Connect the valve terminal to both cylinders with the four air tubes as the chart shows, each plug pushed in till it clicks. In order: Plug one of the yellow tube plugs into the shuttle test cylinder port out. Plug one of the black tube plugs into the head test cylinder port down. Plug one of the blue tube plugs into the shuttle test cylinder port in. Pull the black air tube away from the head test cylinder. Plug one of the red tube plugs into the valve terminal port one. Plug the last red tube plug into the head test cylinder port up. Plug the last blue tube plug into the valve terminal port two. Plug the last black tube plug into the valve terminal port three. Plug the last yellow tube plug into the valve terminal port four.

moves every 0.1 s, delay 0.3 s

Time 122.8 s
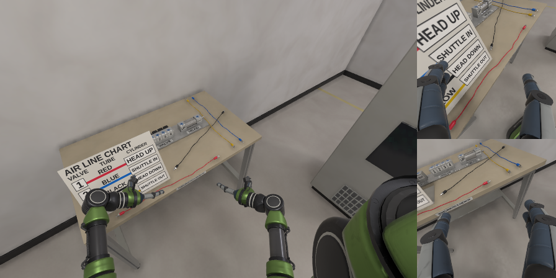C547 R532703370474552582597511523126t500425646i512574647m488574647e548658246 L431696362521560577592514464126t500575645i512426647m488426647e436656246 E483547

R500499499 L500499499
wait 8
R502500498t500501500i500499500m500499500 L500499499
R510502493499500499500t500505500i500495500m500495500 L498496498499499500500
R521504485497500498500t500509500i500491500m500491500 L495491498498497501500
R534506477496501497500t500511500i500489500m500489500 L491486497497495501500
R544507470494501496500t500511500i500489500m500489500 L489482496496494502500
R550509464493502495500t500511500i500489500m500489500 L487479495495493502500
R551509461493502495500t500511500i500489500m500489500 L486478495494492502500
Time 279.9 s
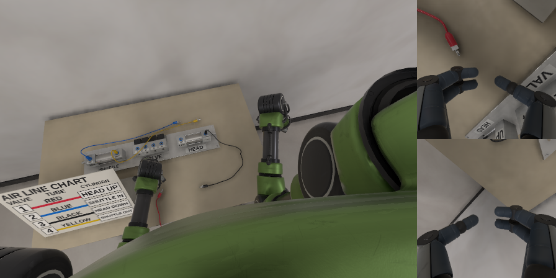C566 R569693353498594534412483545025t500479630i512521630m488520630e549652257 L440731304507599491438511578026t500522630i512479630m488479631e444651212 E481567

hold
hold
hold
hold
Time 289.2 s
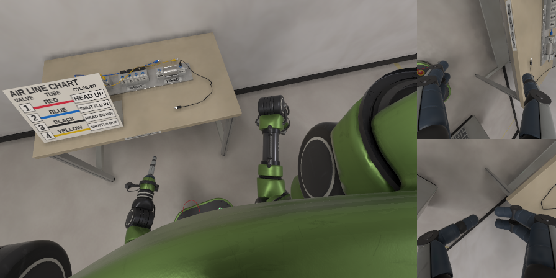C566 R567694351495595532412481543025t500479630i512521630m488520630e549652256 L437716302486577563524441577126t500575646i512426646m488426647e453638181 E481567

R499500498 L515497503516515513500
R499500498 L516497503516515513500
R499500498 L517497503516514514500
R498500498 L517497502516514514500
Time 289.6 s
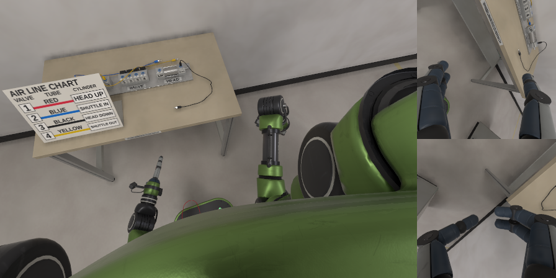C566 R566694350495595530412481543025t500479630i512521630m488520630e549652256 L442714303488561578547434559126t500575646i512426646m488426647e455639183 E481567

R498500498 L518498502516514514500
R498500498500500501500 L517498502516514514500
R499500497 L518498502516514513500
L518498502516513513500
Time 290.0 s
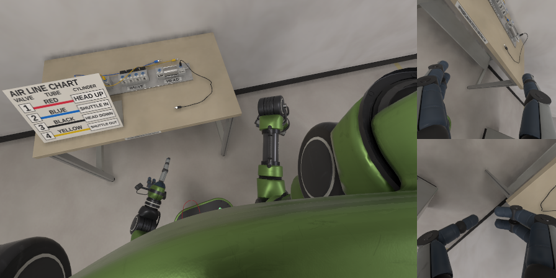C566 R566694349494595530412481543025t500479630i512521630m488520630e549652255 L447713305492545589565435539126t500575646i512426646m488426647e456641186 E481567

R499500498 L518498502517513513500
R499500498499499500500 L518498501517513513500
R498500498 L517498501517514513500
R499500498 L517498501517514513500
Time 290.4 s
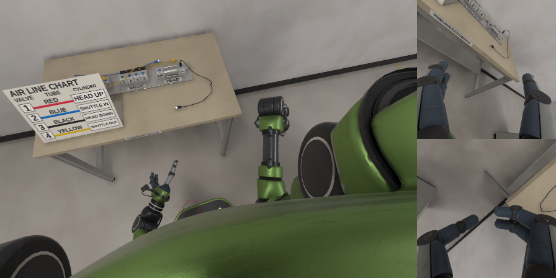C566 R566694349493595530412480543025t500479630i512521630m488520630e549652255 L453712305500528596578440517126t500575646i512426646m488426647e456644192 E481567

R499500498499500501500 L517499501517514513500
R499500498 L516499501517513513500
R499500498 L515499500517513513500
R499500498 L513498499517514513500
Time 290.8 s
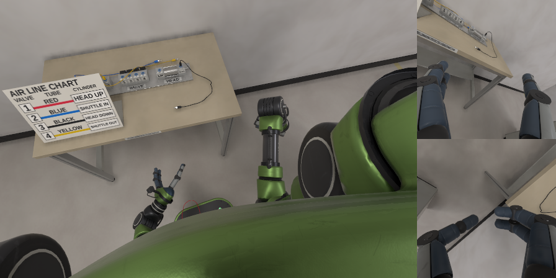C566 R565695348493595529412481543025t500479630i512521630m488520630e549652255 L459711306511511599587451495126t500575646i512426646m488426647e456647200 E481567

R499500497 L512498499517514513500
R499500497500499501500 L511498499517514513500
R499500497 L510499499516514512500
R499500498 L509499498516515512500
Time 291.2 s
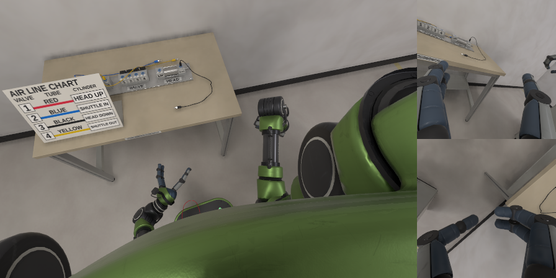C566 R565695348492596529412480543025t500479630i512521630m488520630e549652254 L463710306525495597591467475126t500575646i512426646m488426647e454650209 E481567

R499500498 L508499498516515512500
R499500498499500500500 L507499497517515512500
R499500498 L506499497517515512500
R499500498 L505499497517515512500
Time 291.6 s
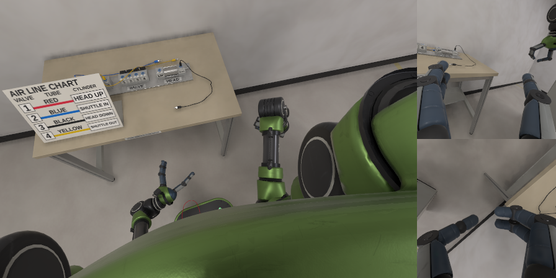C566 R565695347491595528412479542025t500479630i512521630m488520630e548652254 L467710305541482589589485456126t500575646i512426646m488426647e451652218 E481567

R499500497 L504500498517515512500
R499500497500500501500 L504500498517515512500
R499500497 L504500497517515511500
R499500498 L503500497517515511500
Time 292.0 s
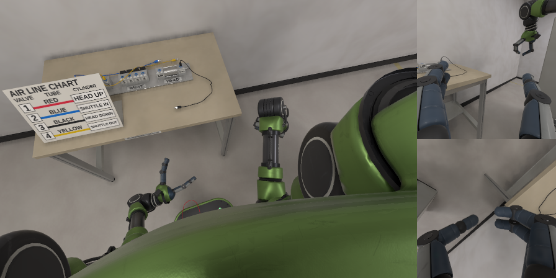C566 R564695347491596528412480542025t500479630i512521630m488520630e549652254 L469709304555474579582503444126t500575646i512426646m488426647e447653225 E481567

R499500498 L503500497517516511500
R499500497499499500500 L502501497517516511500
L502502497517516511500
R499500497499499501500 L501502497517516511500
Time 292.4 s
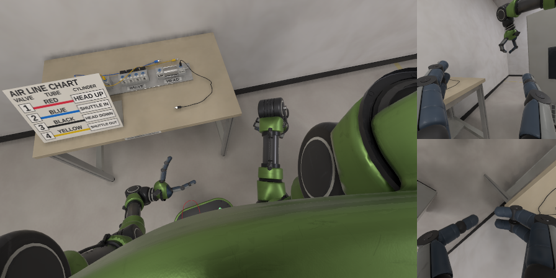C566 R564695346491596528412479542025t500479630i512521630m488520630e549652253 L471710303572468561569527433126t500575646i512426646m488426647e442653236 E481567

L501502497517516511500
R499499497 L500502497517516511500
R499499497 L500503497517516510500
R499500497 L499504498517516510500
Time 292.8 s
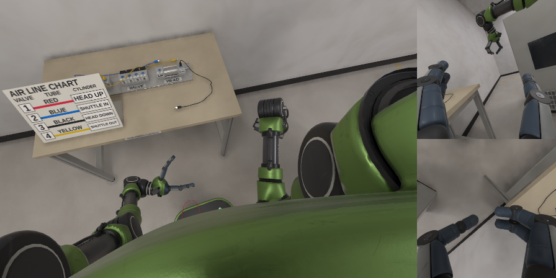C566 R564695346490596527412479542025t500479630i512521630m488520630e549652253 L471710302583467544555545429126t500575646i512426646m488426647e439652242 E481567

L499505498517516510500
R499500498 L499505498517516510500
R499500498499500501500 L499505498517516509500
R499500497 L499505499517516509500
